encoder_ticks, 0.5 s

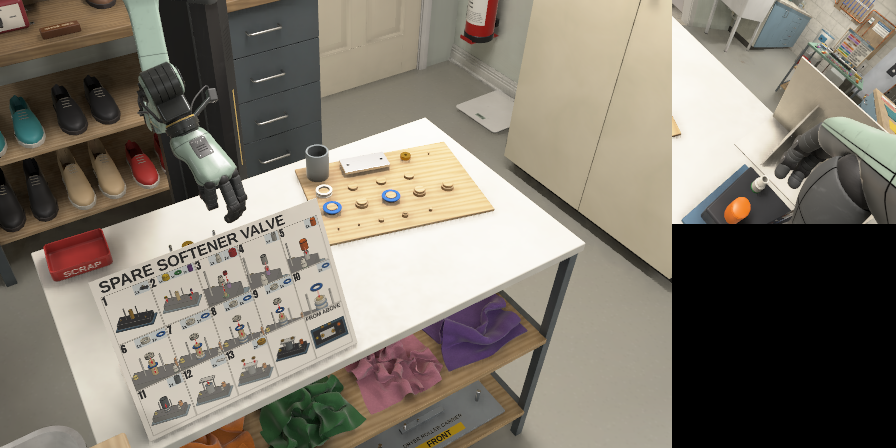R joints -29 26 108 15 -100 -17, 558 347 179, -1 0 -100, 60 80 0, 53, tips 19 20 149, 31 92 150, 8 93 150, -13 48 79. Torso joints 631. Base. Camera 1536 791 1042, -73 -16 -66, -20 98 -1
1715,2345,3280,2215,912,1857,53,19,20,149,31,92,150,8,93,150,-13,48,79,631,0,0,2048

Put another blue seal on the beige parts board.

1787,2397,3178,2208,964,1842,53,20,20,149,31,93,150,8,93,150,-14,48,80,631,0,0,2048
